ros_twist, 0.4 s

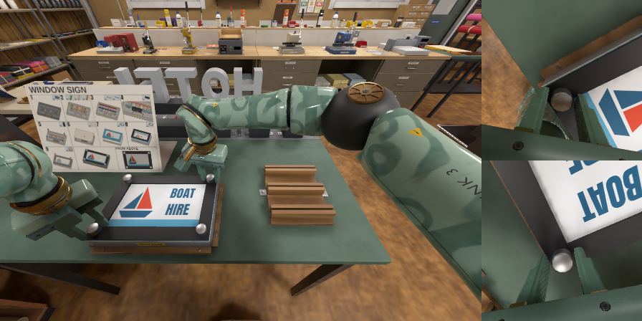R 502 95 69, 0 0 -100, 20 98 0, 34. L 343 356 69, 0 1 -100, 74 -68 -1, 35. Base. Head 0 44. Camera 179 0 453, 72 0 -70, 0 -100 0

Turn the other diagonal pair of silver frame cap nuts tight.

right_twist: {linear: {x: 0.001, y: 0.000, z: -0.002}, angular: {x: 0.00, y: -0.02, z: 1.27}}
right_gripper: {position: 0.018}
left_twist: {linear: {x: 0.000, y: -0.002, z: -0.001}, angular: {x: 0.00, y: -0.02, z: 1.27}}
left_gripper: {position: 0.018}
cmd_vel: {linear: {x: 0.000, y: 0.000}, angular: {z: 0.000}}
head: {pan: 0.00, tilt: 0.00}
